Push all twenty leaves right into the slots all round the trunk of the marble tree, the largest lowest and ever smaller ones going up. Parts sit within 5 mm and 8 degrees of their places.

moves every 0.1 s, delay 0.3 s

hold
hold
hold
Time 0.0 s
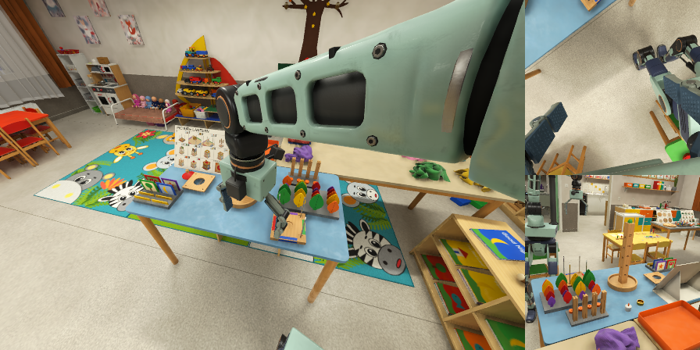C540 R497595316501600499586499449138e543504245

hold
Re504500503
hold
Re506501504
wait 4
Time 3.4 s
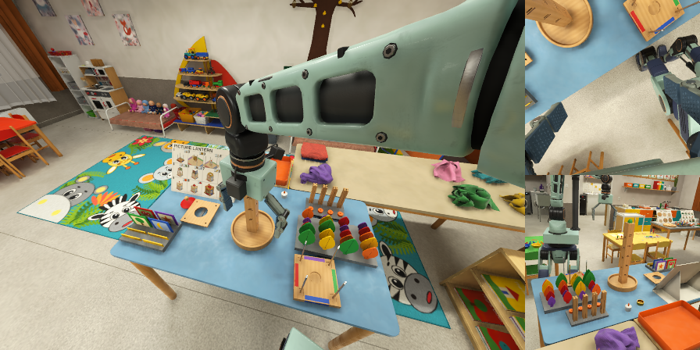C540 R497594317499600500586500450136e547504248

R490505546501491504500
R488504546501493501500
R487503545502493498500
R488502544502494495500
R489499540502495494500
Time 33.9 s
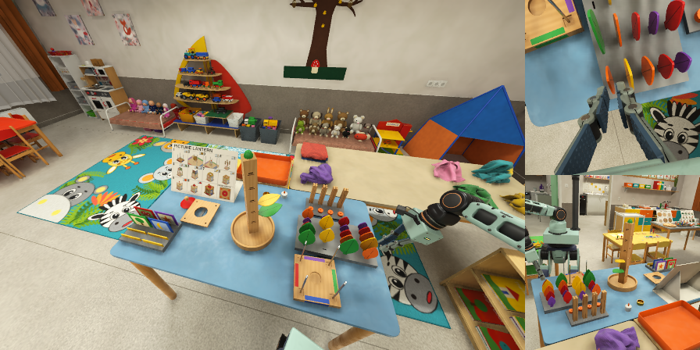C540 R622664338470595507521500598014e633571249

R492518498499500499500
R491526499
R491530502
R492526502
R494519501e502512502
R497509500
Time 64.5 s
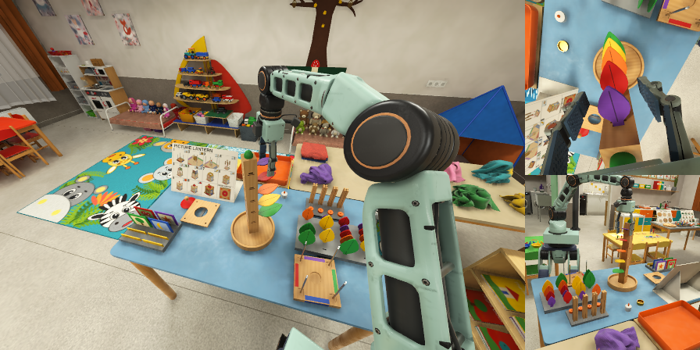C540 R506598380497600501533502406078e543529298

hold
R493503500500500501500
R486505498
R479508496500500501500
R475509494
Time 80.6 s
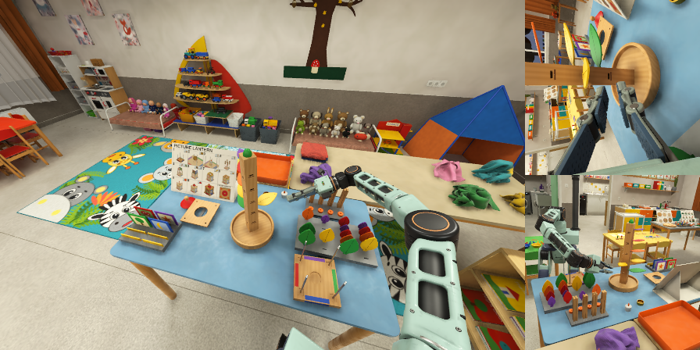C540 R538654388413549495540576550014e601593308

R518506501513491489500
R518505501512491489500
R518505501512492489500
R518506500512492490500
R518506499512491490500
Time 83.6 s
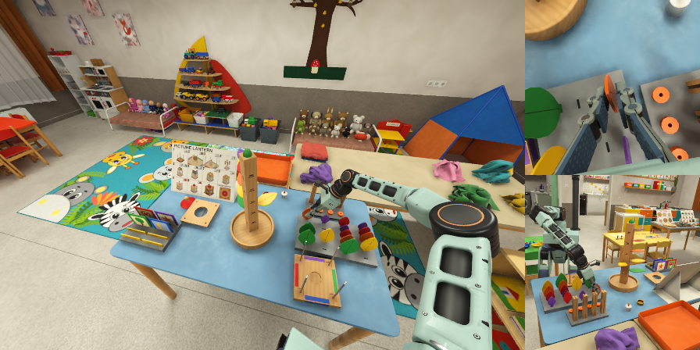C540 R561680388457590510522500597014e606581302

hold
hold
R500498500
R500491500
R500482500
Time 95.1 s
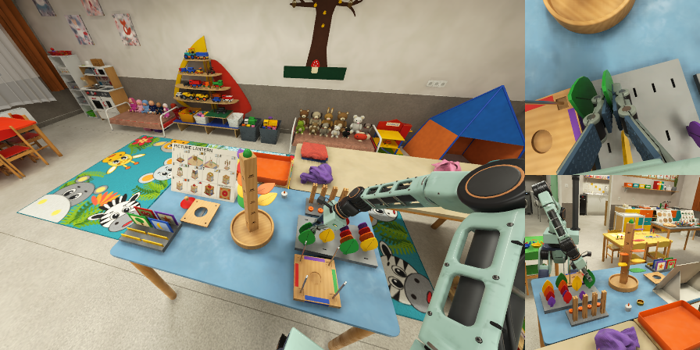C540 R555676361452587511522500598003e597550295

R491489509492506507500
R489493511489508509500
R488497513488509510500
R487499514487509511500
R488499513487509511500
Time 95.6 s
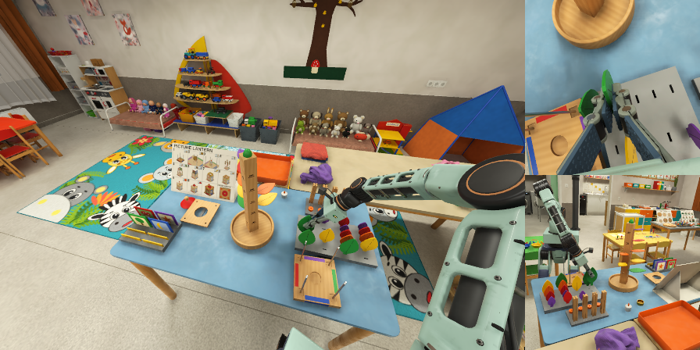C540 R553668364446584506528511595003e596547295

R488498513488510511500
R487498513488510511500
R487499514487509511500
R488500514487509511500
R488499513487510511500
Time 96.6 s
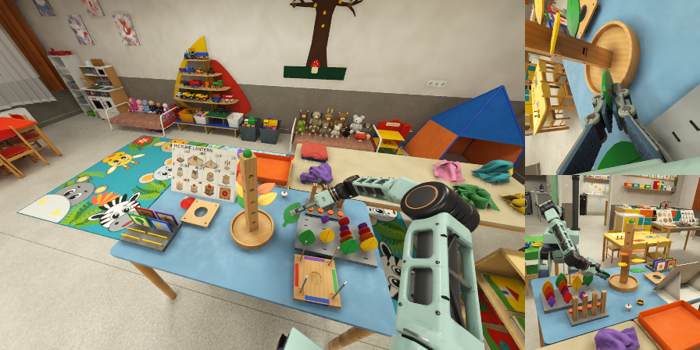C540 R538666379416555495541569560003e594577311

R489500515488509511500
R489500515488509511500
R489500515487510511500
R490500514487509511500
R490500514488508511500
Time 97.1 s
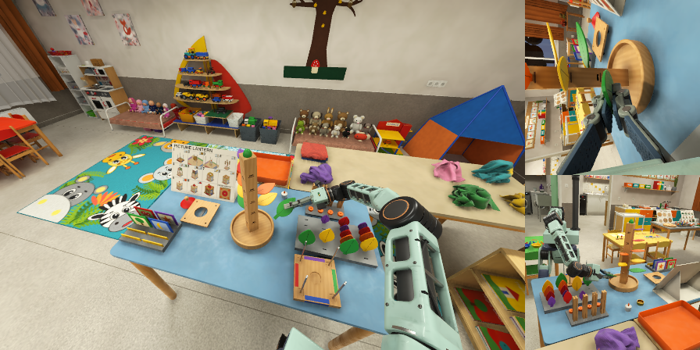C540 R532666387407536498533588534003e590594314

R492500512491507509500
R495500509493505506500
R498500505496503503500
hold
hold
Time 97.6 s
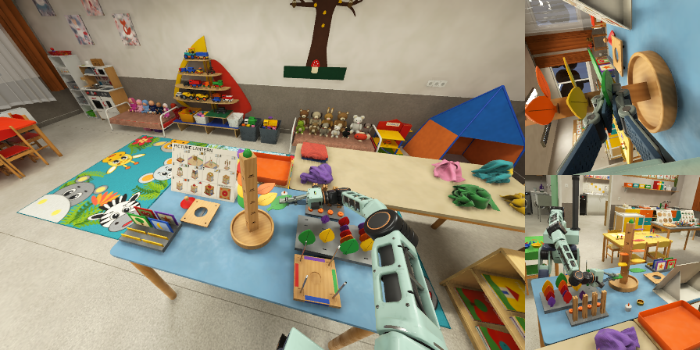C540 R527666394402520505521597511003e586606315

hold
R492500495
R484502490501500501500
R479503488
R479504488
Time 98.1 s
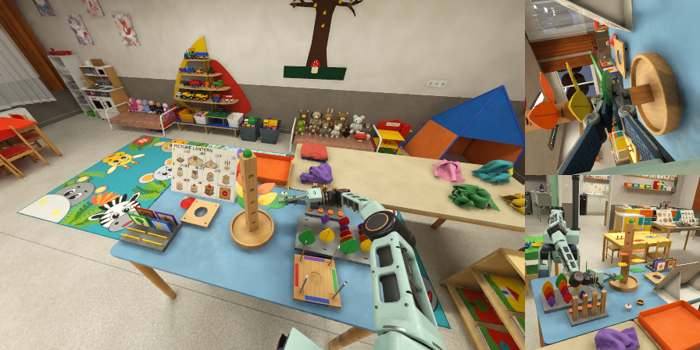C540 R526666393402520506520597510003e587605315

R483504490
R487503493500499500500
R490502495
R491502496
R493502496
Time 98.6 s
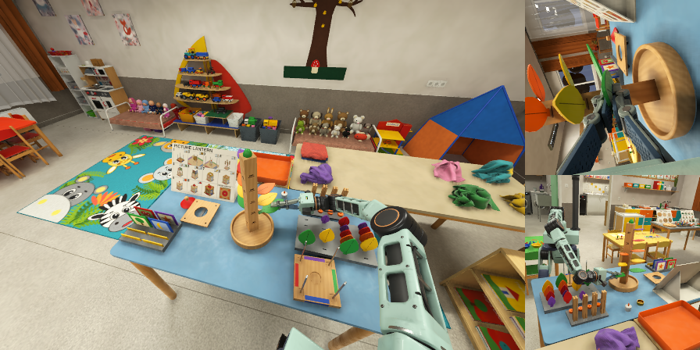C540 R516668388402518506519598511003e589600315

R493502496
R494501497
R495501497
hold
hold
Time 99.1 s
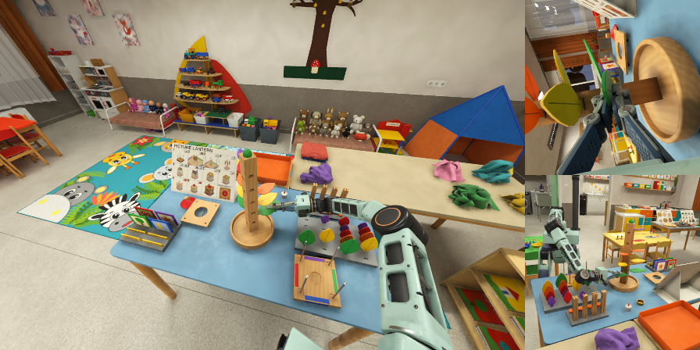C540 R512669386402518506519598511003e589599315

hold
R500500499500500500514
hold
hold
hold
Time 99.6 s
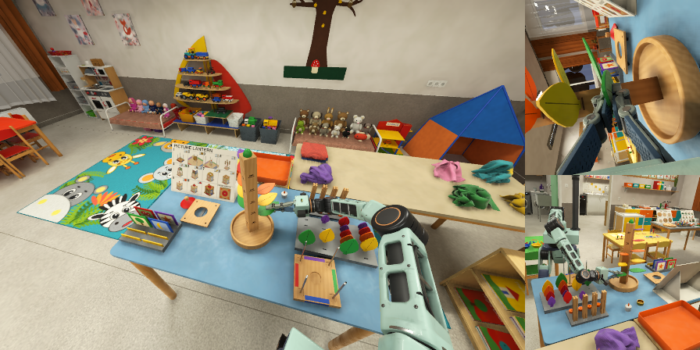C540 R511669385402518507519598511007e589599314

R505499500
R515497499
R527495499
R537493498
R540494495503498497500
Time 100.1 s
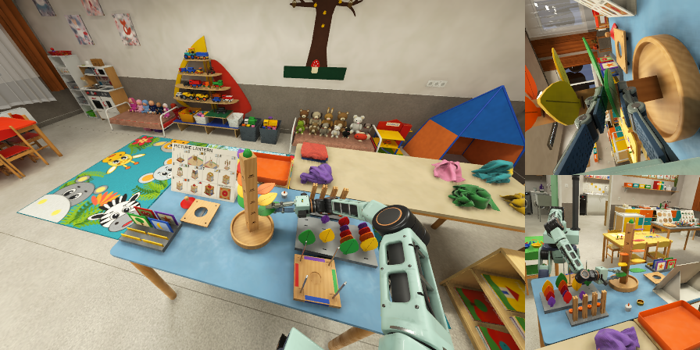C540 R513669385402518507519598511020e590599314

R539497492508495493500
R534499491511493490500
R532501491512492489500
R531501491512492489500
R530501491512492489500
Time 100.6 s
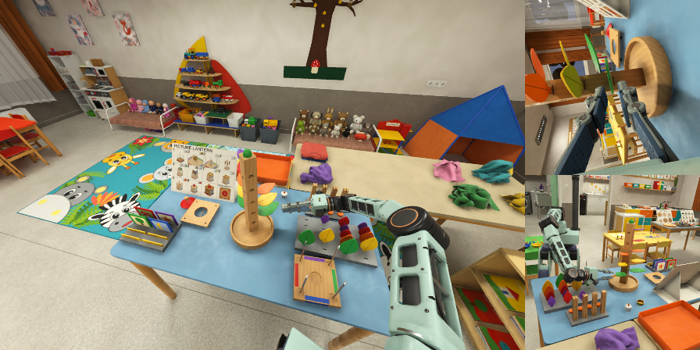C540 R532666383403525504525595519020e596596311

R530501491513492489494
R530500491513492489500
R531500491512492489500
R531500491512492489500
R531500492512491489500
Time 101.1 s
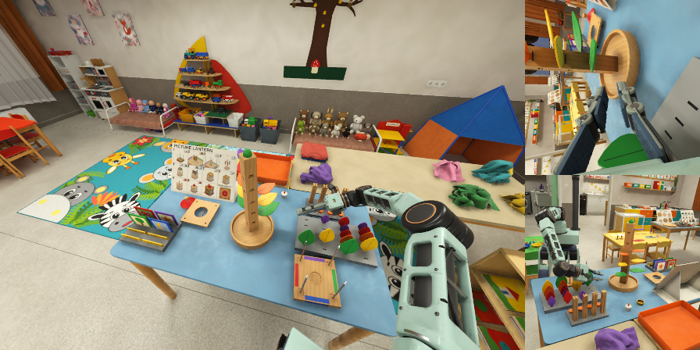C540 R550667378410544499538580546014e600587308

R531499492512491488500
R531499491511491488500e502478492
R531499490511491489500e502479492
R532500490512491489500
R533500490512491489500
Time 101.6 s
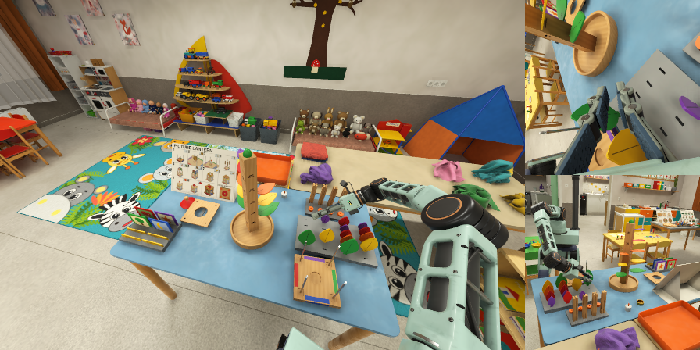C540 R569667373423564497544556570014e603575303

R532499489511491489500
R532500488511490489500
R532500487511490489500
R533501487511490489500
R533503486511490489500
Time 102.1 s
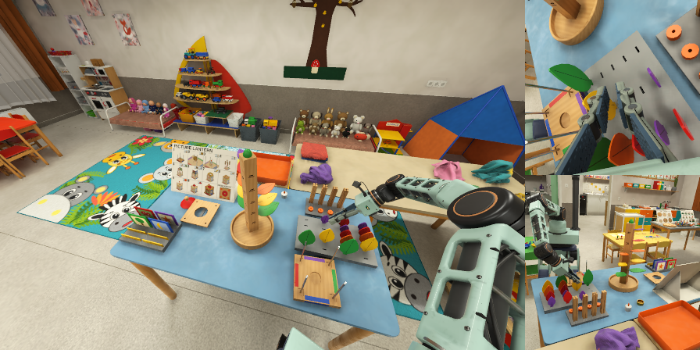C540 R586667367437578501538530588014e607564296

R531504487510491489500
R526504490509492490500
R520505493507494493500
R512504496504496495500
R505502498
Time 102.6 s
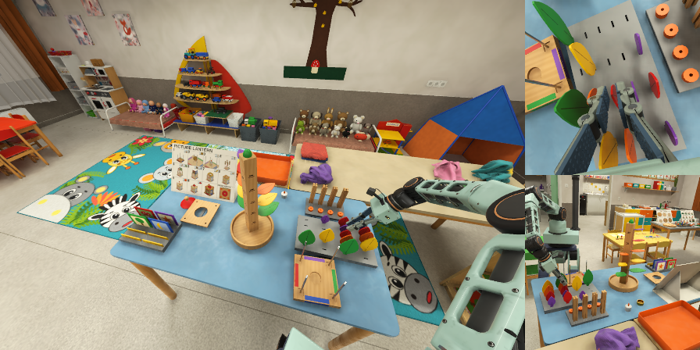C540 R602668361451587507526507596014e610557289

hold
hold
hold
R496507500
R492514500499500500500
R489521501
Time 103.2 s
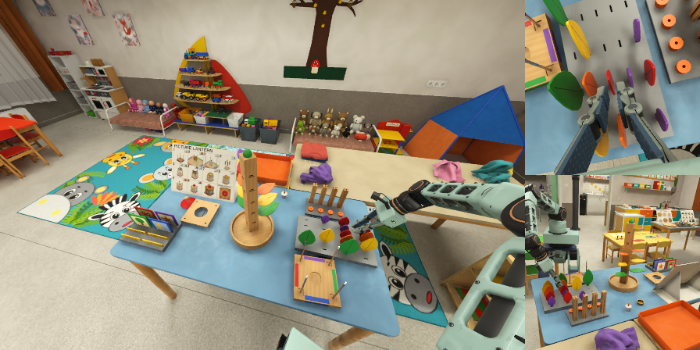C540 R606669359456589510522500598014e611555286

R488523502
R490520502
R493515501
R496508501
hold
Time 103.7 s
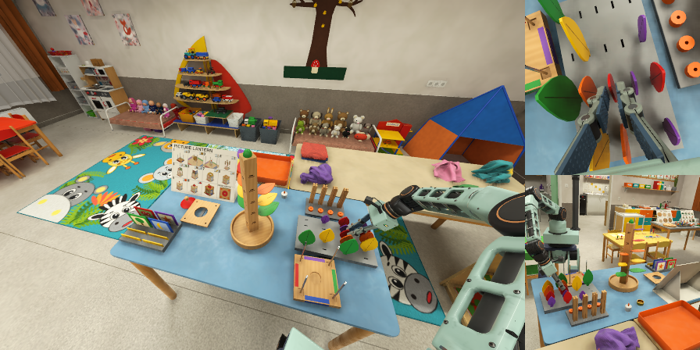C540 R601678359456589509521501598014e611560289

hold
R500499500500500500486
hold
R500500500
hold
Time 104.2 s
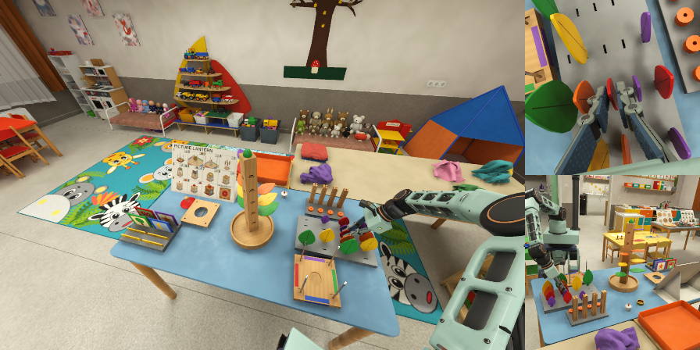C540 R600681360456589509522501598014e611561290

hold
hold
R500499500
R500491500
R499482500
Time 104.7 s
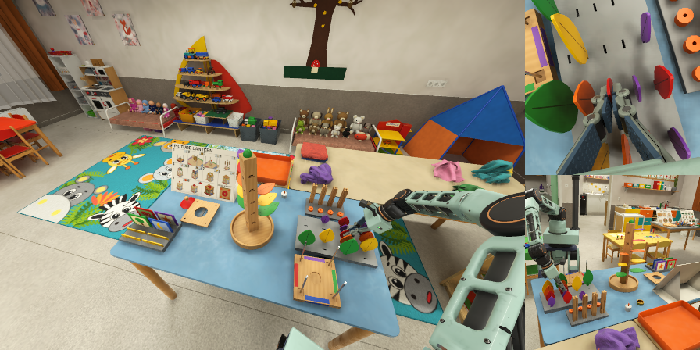C540 R600681360456589509522501598003e611561290

R494476501498502502500
R487474504496504504500
R478473509492506507500
R469472511489508510500
R465473511488509511500
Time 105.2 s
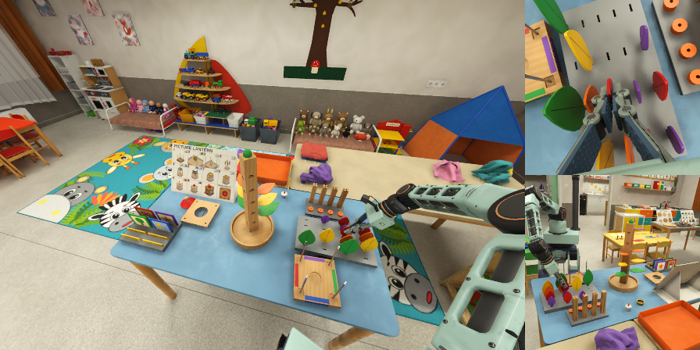C540 R597672360454588508525504597003e609556289

R464473512488510511500
R464474512487509512500
R464475511487509512500
R465475511487510512500
R465475510488509511500
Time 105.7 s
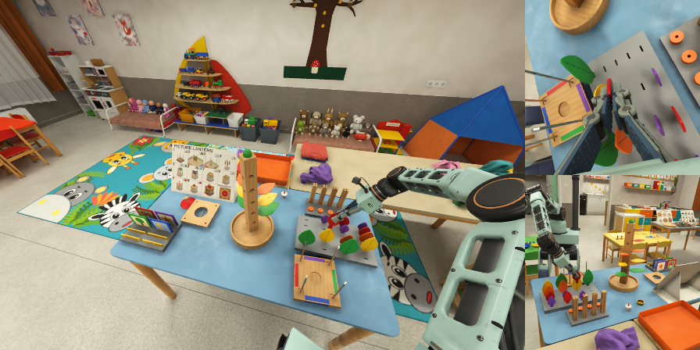C540 R579657367439579498537531587003e603556295

R465475510488509511500
R466475511487509512500
R467475511487509512500
R468476511487509511500
R467476511487508511500
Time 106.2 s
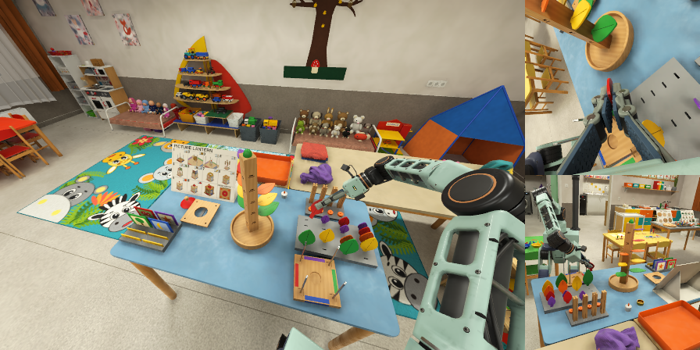C540 R560643372423564493542559569003e598558300

R467476512487508512500
R467475513487508512500
R468475513487508511500
R468476514487508511500
R467476516487509512500
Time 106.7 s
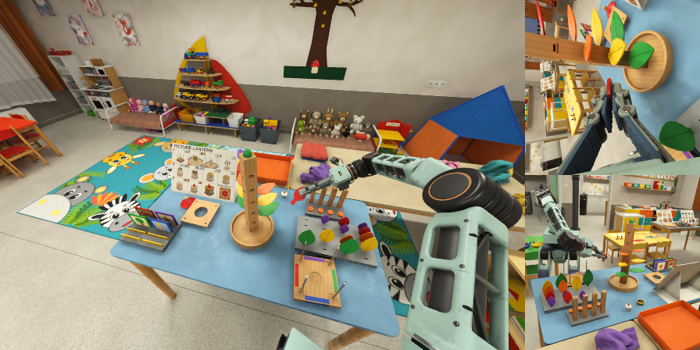C540 R542630379411545492537581545003e594561305

R469477517487508511500
R470478516488508510500
R475483514490506509500
R483488510493505507500
R492494506
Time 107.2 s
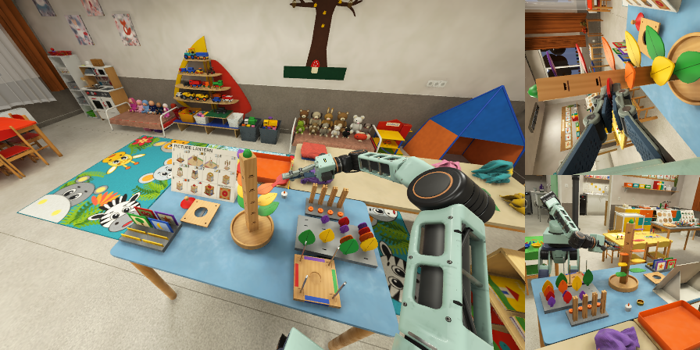C540 R526618386404527497526594520003e591563308

R498498501499501501500
hold
R500500500
R499500500
R495501498
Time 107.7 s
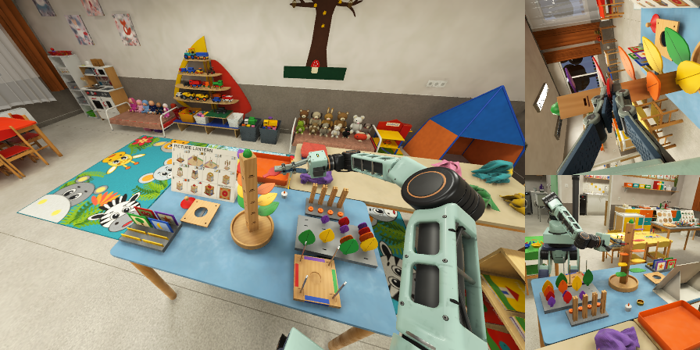C540 R520614390402519500519598510003e589564309

R490503495
R487503494
R486503494500501499500e495490499
R488503495
R491502495
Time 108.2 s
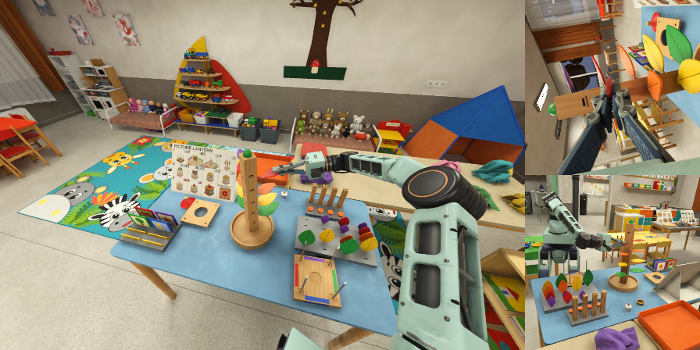C540 R516614388402519500519598510003e589563309

R493502496
R493502496
R492502496
R493502496
R494502497
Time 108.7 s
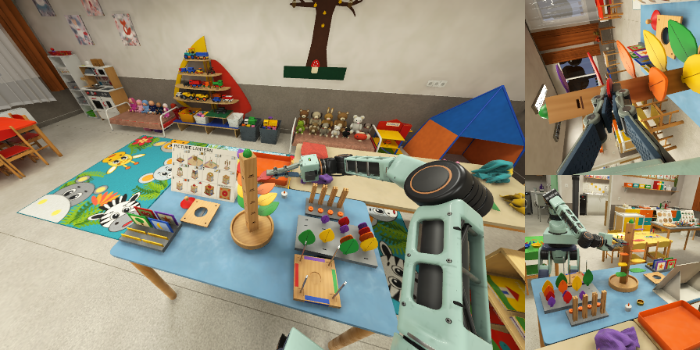C540 R511616386402520501520597510003e587559308

R495502497
hold
hold
R499501499500499500514
hold
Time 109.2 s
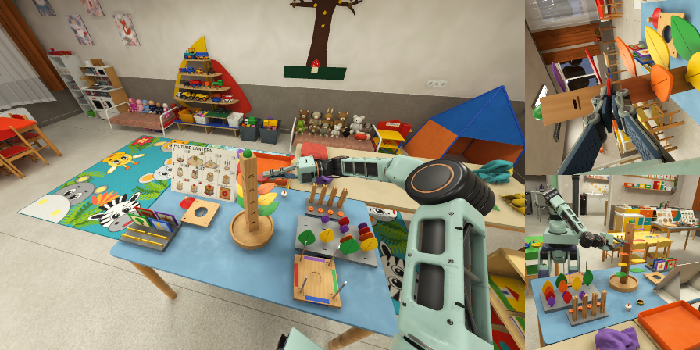C540 R508616384402520501520598510003e587558308

hold
hold
R502499501
R510497500
R520496500
